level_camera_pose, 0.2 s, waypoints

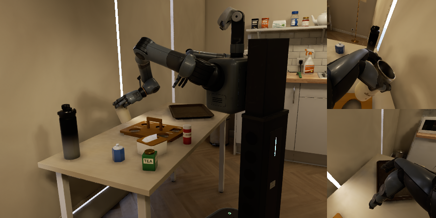R 79 266 1777, -55 82 17, 30 0 96, 96, tips 17 -13 122, 29 106 123, 6 107 125, -18 107 121. L -268 332 1532, -77 55 31, 37 0 93, 64, tips 17 -5 124, 27 -86 125, 6 -86 125, -14 -43 56. Base. Camera 1269, -1 24 97, 100 3 0
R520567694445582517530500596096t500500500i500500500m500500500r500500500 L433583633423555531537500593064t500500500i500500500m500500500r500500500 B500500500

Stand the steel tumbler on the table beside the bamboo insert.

L437581639416540536540500592049t503474498i499515499m500510498
